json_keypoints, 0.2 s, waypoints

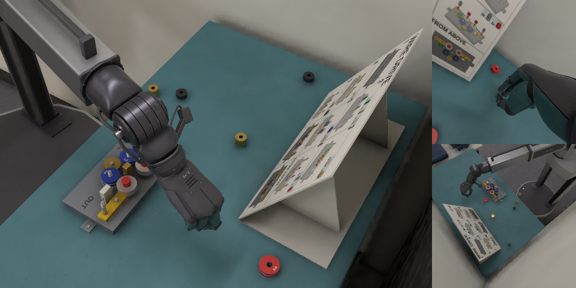R 898 -62 87, 0 0 -100, 100 4 0, 8, tips 16 36 121, 23 61 123, 6 57 122, -8 29 68, -16 31 60. Base. Camera 1230 -417 890, -41 48 -77, 75 66 1
{"arm": {"points": [897.5, -62.0, 207.4, 883.6, -62.5, 87.3, 912.0, -61.5, 87.4], "thumb": [15.7, 35.9, 121.3], "index": [23.1, 61.5, 122.6], "middle": [6.4, 57.1, 122.4], "ring": [-7.9, 28.8, 68.1], "little": [-16.5, 30.7, 59.8]}, "base": [0.0, 0.0, 0.000]}

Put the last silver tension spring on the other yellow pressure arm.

{"arm": {"points": [790.2, -118.0, 224.1, 781.7, -123.6, 104.1, 798.9, -113.3, 104.1], "thumb": [15.4, 40.4, 119.7], "index": [23.2, 59.5, 121.7], "middle": [6.2, 54.0, 121.0], "ring": [-7.9, 28.8, 65.1], "little": [-15.9, 30.8, 60.7]}, "base": [-0.5, -0.1, 0.000]}
